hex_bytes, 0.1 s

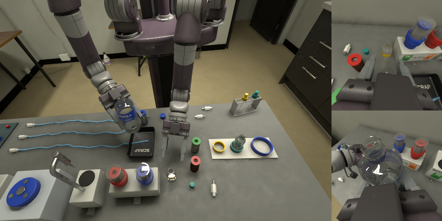R -155 421 330, 54 56 -63, -76 1 -65, 62. L -11 516 236, -17 54 -82, -98 0 20, 56. Base. Camera 596, -5 75 66, 100 7 0

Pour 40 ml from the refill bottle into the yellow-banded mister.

8008008008008008006F9800800800800800800666800800800
